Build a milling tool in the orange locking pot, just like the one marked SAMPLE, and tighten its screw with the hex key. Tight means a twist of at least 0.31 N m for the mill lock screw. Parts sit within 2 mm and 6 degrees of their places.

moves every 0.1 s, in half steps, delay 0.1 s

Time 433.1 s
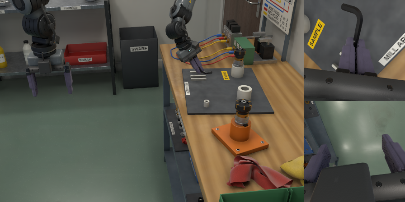C532 R420634479500600500401500490094e360541514 L549676592550586488419542458007e555557638

L521462375448450509500e476532511
L521462375449452511500e468544512
L523460374450452513500
L523460374450452515500
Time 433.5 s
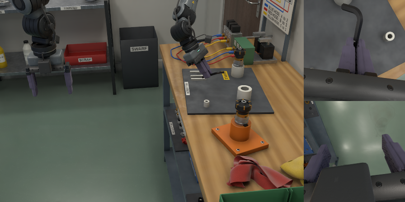C532 R419634479500600500401500490094e361541514 L554668564552582476442513419007e550564641

L521460373449452517500
L519462373447454520500
L521460375448456522500e440572459
L521460375450456523500e440572445
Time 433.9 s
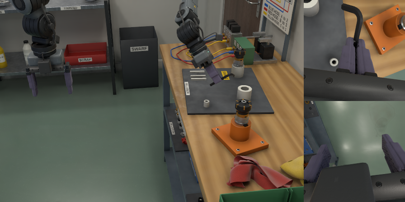C532 R419634479500600500401500490094e361541514 L559660536552577464477473407007e539579637

L520460375451456525500e442566430
L521460375450458527500e441556419
L519462382452462529500e443544415
L517466389455464526500e451534412
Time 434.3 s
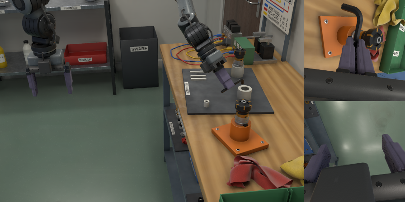C532 R419634479500600500401500490094e361541514 L564651508551572453516438423007e526594622

L515470408463470521500
L511476430472478517500
L508486462484488509500
hold
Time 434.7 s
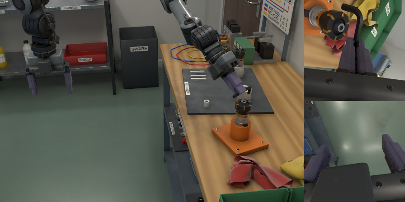C532 R419634479500600500401500490094e361541514 L567644488551566445543425450007e517599605

hold
hold
L489504491
L480508483
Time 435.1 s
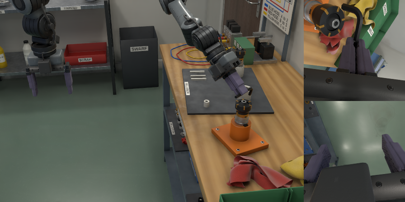C532 R419634479500600500401500490094e361541514 L567644486551566444545424452007e517599604

L476508482
L478506483
L486506487
L491506492
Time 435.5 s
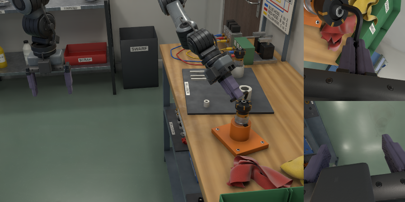C532 R419634479500600500401500490094e361541514 L563645483551566445545424452007e515599601

L497504497
L498502499
L499504498
L500506500499500498500
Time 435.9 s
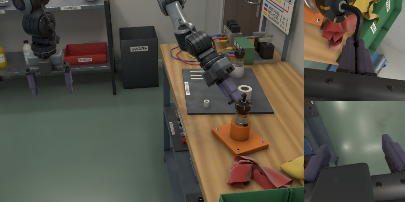C532 R419634479500600500401500490094e361541514 L562647482551566445545425452007e515600599

L503506497496496493500
L503504497491492490500
L499500502484504488500
L492500509481516487500
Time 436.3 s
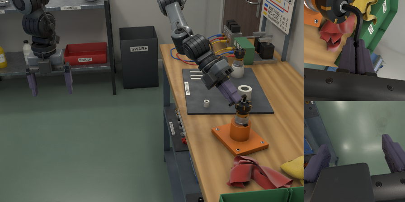C532 R419634479500600500401500490094e361541514 L562648481556561444542421456007e515599599

L492500509486512489500
L499498502491500492500
L500500500497494497500
hold
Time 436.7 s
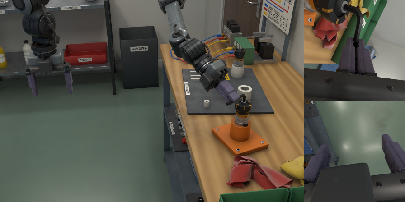C532 R419634479500600500401500490094e361541514 L561648483557550435533414462007e515600604

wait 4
L499500502
hold
hold
L499504502
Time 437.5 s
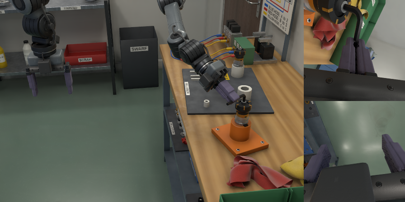C532 R420634479500600500401500490094e361541514 L561648482558550435533413462007e515600604

L499506502500502500500
L495506506500512500500
L493502511500524500500
L491502513501528502500
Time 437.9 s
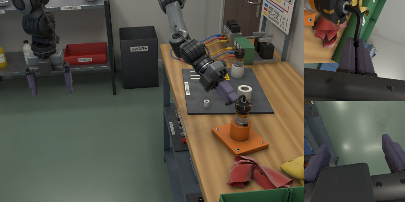C532 R419634479500600500401500490094e360541514 L560648483553549432530413461007e516600605

L489502514502532499500
L490502515502532499500
L492502515502532499500
L492502517502532499500
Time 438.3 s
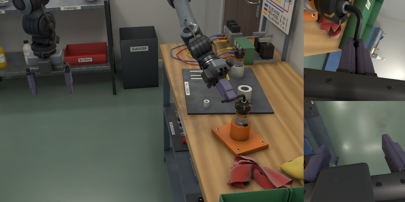C532 R420634479500600500401500490094e360541514 L558648485537549421522413455007e523596614

L492502517502534499500
L492502517501534498500
L494502516501532498500
L496502516502526499500
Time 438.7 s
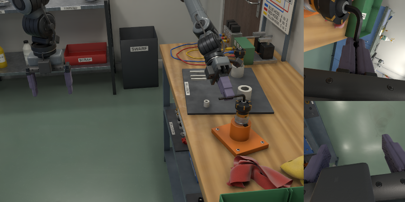C532 R420634479500600500401500490094e360541514 L557648488518549415511413452007e532591619

L498502513502520499500
hold
L498502507
hold
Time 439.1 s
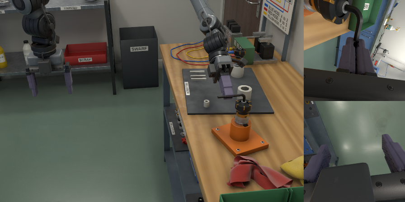C532 R419634479500600500401500490094e360541514 L557648489510549414507413451007e536587620

hold
L500502500501490498500
L502502493501480498500
L503500495502482499500
L502496499e484510501
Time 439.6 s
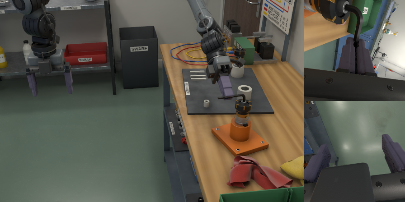C532 R419634479500600500401500490094e361541514 L557648489516549415509413451007e534589619

L501490502e493504504
L499484504
L499476511503500497500
L498472521506504492500
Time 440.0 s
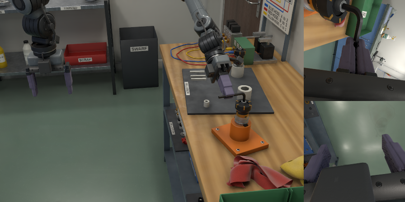C532 R420634479500600500401500490094e361541514 L557646489519550416511414451007e532590620

L497496553517510478500
L493524588527516463500
L489542612533520455500
L490544620536520454500
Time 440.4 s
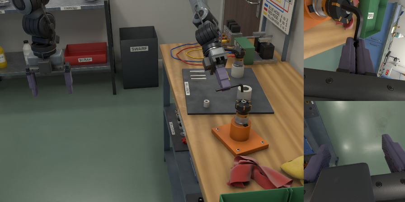C532 R420634479500600500401500490094e361541514 L556646500522557421493420440007e537584629

L488544622541522455500
L489546624541526457500
L490544622543528460500
L488544622545528462500
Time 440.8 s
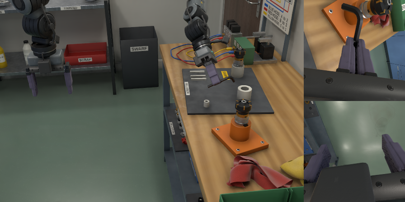C532 R419634479500600500401500490094e360541514 L553656528531570435458449425007e544572641

L488544622546530464500e516462520
L489546624546532466500
L489544626547532469500
L489542624548534473500
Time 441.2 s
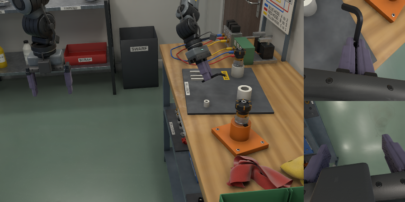C532 R419634479500600500401500490094e361541514 L550666555539579453431491428007e548563646

L487542625549534475500
L487542627550534477500
L487542625551536481500
L488542622552536487500e499502502
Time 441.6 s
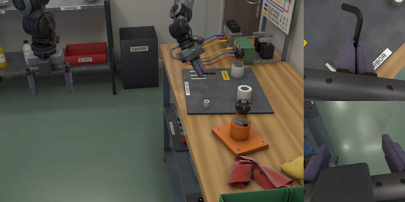C532 R419634479500600500401500490094e361541514 L548675583545585473417529452007e551558646

L488538614549534490500e493506506
L489534603543530491500
L492530578532522495500
L494528552522514496500
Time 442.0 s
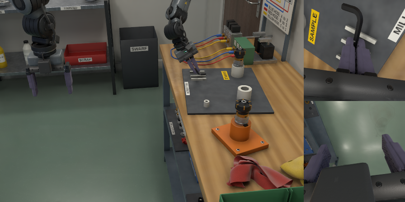C532 R419634479500600500401500490094e361541514 L545683608548587493413548490007e550560646

L496526528513508496500
L497522511506504498500
L499512502
L500504500
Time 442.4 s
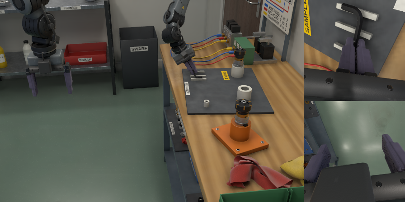C532 R419634479500600500401500490094e361541514 L544689616550586499414550502007e548564646

hold
hold
L500502500498500501514
L500502500498500501510
hold
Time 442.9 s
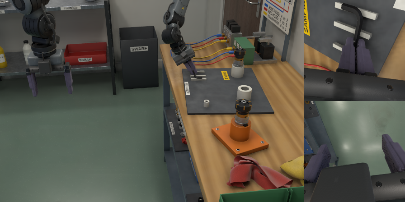C532 R420634479500600500401500490094e361541514 L544689616550586499414550502007e547564646

hold
hold
hold
L496490499
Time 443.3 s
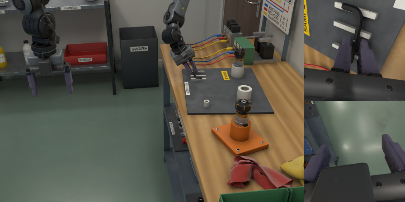C532 R420634479500600500401500490094e361541514 L544690616550586499414550502017e547564646

L485472498
L479448500500500500540
L478424502500500500540
L484410501500500500540
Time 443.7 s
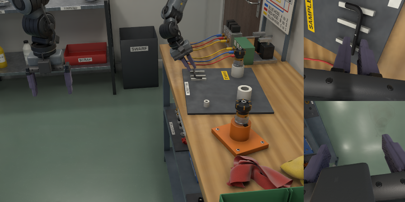C532 R419634479500600500401500490094e360541514 L541681616550587499413550502017e550561645

L489408499500500500540e545442462
L494418500502500499540e538450460
L496436501502500499540e524464470
L497460503500500500540
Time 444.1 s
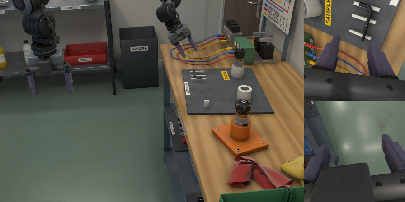C532 R420634479500600500401500490094e360541514 L538662616550587499413550502056e559548638

L500484500499500498537
L502498499
hold
hold
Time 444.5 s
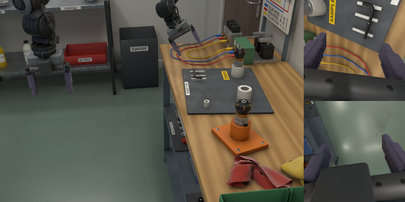C532 R419634479500600500401500490094e361541514 L538659616550587499413550502094e561546636

hold
hold
hold
hold
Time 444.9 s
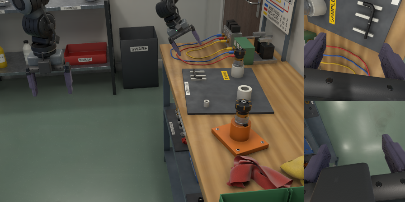C532 R419634479500600500401500490094e360541514 L538659616550586499414550502094e561546637

hold
hold
hold
hold
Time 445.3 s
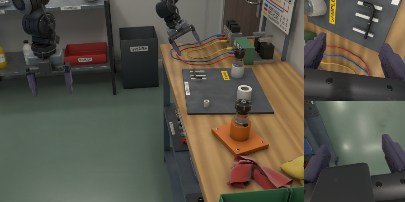C532 R419634479500600500401500490094e361541514 L538659616550586499414550502094e561546637

done
